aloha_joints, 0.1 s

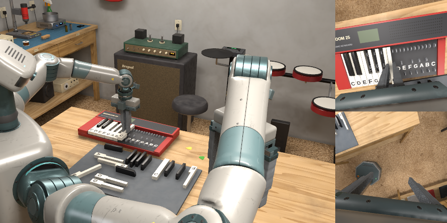R joints 165 72 -128 110 -58 115 -142, 387 -479 1272, 0 0 -100, 0 -100 0, 128. L joints 99 49 -113 78 -81 75 53, 684 425 916, 0 0 -100, 44 -90 0, 11. Torso joints 710. Base. Camera -162 -900 1776, 57 69 -44, 78 -63 2
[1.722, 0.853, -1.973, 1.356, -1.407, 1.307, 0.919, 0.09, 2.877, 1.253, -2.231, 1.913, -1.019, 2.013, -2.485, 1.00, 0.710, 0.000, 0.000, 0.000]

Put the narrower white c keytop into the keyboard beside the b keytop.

[1.715, 0.853, -1.974, 1.353, -1.409, 1.301, 0.918, 0.00, 2.877, 1.253, -2.231, 1.913, -1.019, 2.014, -2.485, 1.00, 0.710, 0.000, 0.000, 0.000]
